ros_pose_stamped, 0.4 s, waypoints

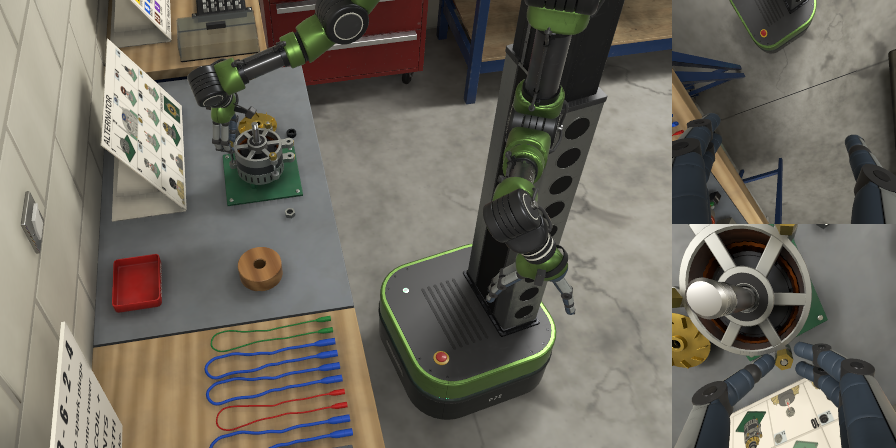R 607 -290 136, 3 4 -100, 56 82 6, 21, tips 0 -19 146, 12 19 147, -12 19 147. L 199 481 256, 0 0 -100, -81 59 0, 126, tips 0 75 145, 12 -74 147, -12 -74 147. Base. Camera 798 1129 1439, -20 -62 -76, -94 34 -3
right_pose: {position: {x: 0.6073, y: -0.2897, z: 0.1364}, orientation: {x: 0.295, y: 0.955, z: 0.026, w: 0.010}}
right_gripper: {position: 0.0205}
right_thumb: {thumb_x: 0.0000, thumb_y: -0.0186, thumb_z: 0.1458}
right_index: {index_x: 0.0115, index_y: 0.0189, index_z: 0.1467}
right_middle: {middle_x: -0.0115, middle_y: 0.0191, middle_z: 0.1465}
left_pose: {position: {x: 0.1990, y: 0.4809, z: 0.2561}, orientation: {x: -0.453, y: 0.891, z: -0.001, w: 0.000}}
left_gripper: {position: 0.1261}
left_thumb: {thumb_x: 0.0000, thumb_y: 0.0752, thumb_z: 0.1454}
left_index: {index_x: 0.0115, index_y: -0.0741, index_z: 0.1465}
left_middle: {middle_x: -0.0115, middle_y: -0.0741, middle_z: 0.1465}
base: {forward: 0.0000, left: 0.0000, turn_left: 0.000}

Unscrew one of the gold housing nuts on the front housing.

right_pose: {position: {x: 0.6052, y: -0.2909, z: 0.1366}, orientation: {x: 0.382, y: 0.924, z: 0.022, w: 0.010}}
right_gripper: {position: 0.0083}
right_thumb: {thumb_x: 0.0000, thumb_y: -0.0148, thumb_z: 0.1460}
right_index: {index_x: 0.0115, index_y: 0.0106, index_z: 0.1468}
right_middle: {middle_x: -0.0115, middle_y: 0.0107, middle_z: 0.1466}
left_pose: {position: {x: 0.1987, y: 0.4809, z: 0.2562}, orientation: {x: -0.453, y: 0.891, z: -0.001, w: 0.000}}
